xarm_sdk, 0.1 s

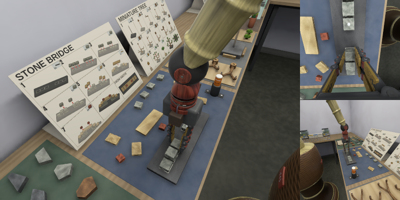R 501 55 53, 1 0 -100, -100 0 -1, 31. Base. Camera 397 365 545, 39 -60 -70, -86 -51 -4
arm.set_servo_cartesian([500.7, 54.8, 53.4, -179.6, 0.1, -90.1])
arm.set_gripper_position(199)
base.move(0.0, 0.0, 0.0)

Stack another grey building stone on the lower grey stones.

arm.set_servo_cartesian([500.7, 54.8, 53.5, -179.6, 0.1, -90.1])
arm.set_gripper_position(278)
base.move(0.1, -0.1, 0.0)
